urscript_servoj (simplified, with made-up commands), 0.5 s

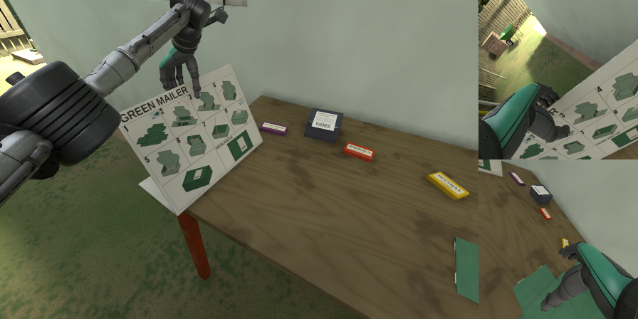R joints 38 125 -49 124 101 -27 12, 391 -453 966, 0 0 -100, 100 0 0, 96, tips 15 -12 123, 21 106 124, 4 106 125, -13 107 122, -28 104 102. L joints 96 12 -61 32 36 -95 70, 708 241 1026, -7 -11 -99, -54 -83 13, 50, tips 15 -14 124, 21 -79 125, 4 -80 125, -12 -80 122, -28 -82 109. Torso joints 242. Base. Head 8 35. Camera 143 12 1300, 73 11 -67, 14 -99 -2
right: servoj([0.6660, 2.1850, -0.8624, 2.1678, 1.7651, -0.4735, 0.2155])
right: rq_move(0)
right: set_thumb([0.015, -0.012, 0.123])
right: set_index([0.021, 0.106, 0.124])
right: set_middle([0.004, 0.106, 0.125])
right: set_ring([-0.013, 0.107, 0.122])
right: set_little([-0.028, 0.104, 0.102])
left: servoj([1.6762, 0.2008, -1.0664, 0.5643, 0.6309, -1.6511, 1.2192])
left: rq_move(122)
left: set_thumb([0.015, -0.014, 0.124])
left: set_index([0.021, -0.079, 0.125])
left: set_middle([0.004, -0.080, 0.125])
left: set_ring([-0.012, -0.080, 0.122])
left: set_little([-0.028, -0.082, 0.109])
set_torso([0.242])
set_base([0.000, 0.000, 0.0000])
set_head([0.1400, 0.6124])

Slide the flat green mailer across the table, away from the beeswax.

right: servoj([0.6670, 2.1852, -0.8641, 2.1675, 1.7663, -0.4729, 0.2135])
left: servoj([1.7902, 0.1034, -1.0601, 0.3502, 0.6179, -1.6259, 1.1264])
left: rq_move(121)
left: set_ring([-0.012, -0.080, 0.121])
left: set_little([-0.028, -0.081, 0.109])
set_base([0.000, 0.000, 0.0003])
